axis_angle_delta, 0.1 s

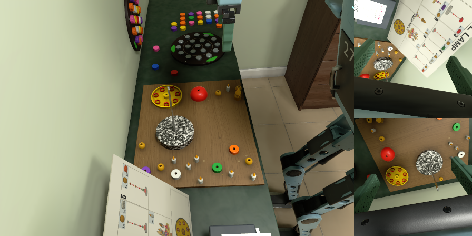R 425 -76 1189, 0 0 -100, 0 100 0, 110. L 410 458 1169, 47 -22 -86, 87 29 40, 110. Base. Camera 498 485 1535, 8 -64 -77, -100 -3 -8

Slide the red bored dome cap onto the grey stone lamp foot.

right position: 0.0 0.0 0.1; rotation: 0.08 -0.91 0.41 0.1
left position: 1.7 -2.2 -0.7; rotation: 0.29 -0.38 -0.88 14.8
base: 0.0 0.0 0.0
